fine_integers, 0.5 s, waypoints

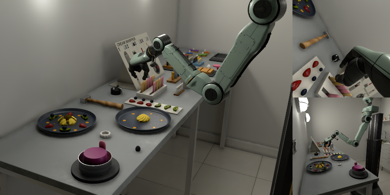R 666 -192 139, 7 -42 -91, 100 1 7, 15, tips 19 32 149, 20 80 150, 8 52 89, -13 48 79. Base. Camera 35 1364 672, 33 -87 -36, -93 -37 3
66579,-19223,13865,19584,19470,-3531,1516,1924,3204,14875,2040,8047,14988,815,5212,8929,-1314,4825,7949,0,0,0

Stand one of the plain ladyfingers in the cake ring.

67874,-25969,11631,21041,18039,-3942,1508,1996,3158,14877,1988,7980,14968,810,5232,8941,-1315,4859,7908,8,0,0
